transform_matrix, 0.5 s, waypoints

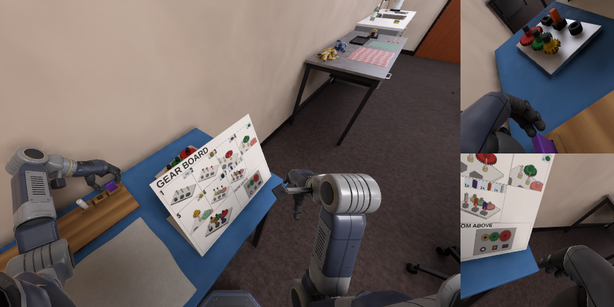R 387 -181 1010, 0 0 -100, 100 0 0, 96, tips 15 -12 123, 21 106 124, 4 106 125, -13 107 122, -28 104 102. L 506 476 900, -3 -3 -100, -74 67 0, 41, tips 15 -19 125, 24 -74 125, 7 -75 126, -10 -40 66, -21 -39 60. Base. Head 0 46. Camera 114 2 1478, 70 0 -72, 0 -100 0
right matrix: 0.000 1.000 -0.002 0.387 1.000 0.000 -0.001 -0.181 -0.001 -0.002 -1.000 1.010; gripper: 0.096; thumb: 0.015 -0.012 0.123; index: 0.021 0.106 0.124; middle: 0.004 0.106 0.125; ring: -0.013 0.107 0.122; little: -0.028 0.104 0.102
left matrix: -0.674 -0.738 -0.027 0.506 -0.737 0.675 -0.027 0.476 0.038 0.001 -0.999 0.900; gripper: 0.041; thumb: 0.015 -0.019 0.125; index: 0.024 -0.074 0.125; middle: 0.007 -0.075 0.126; ring: -0.010 -0.040 0.066; little: -0.021 -0.039 0.060
base: 0.000 0.000 0.000
head: 0.002 0.799

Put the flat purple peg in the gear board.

left matrix: -0.675 -0.738 -0.026 0.506 -0.737 0.675 -0.026 0.476 0.037 0.001 -0.999 0.900; gripper: 0.023; thumb: 0.015 -0.028 0.125; index: 0.024 -0.066 0.125; middle: 0.007 -0.064 0.126
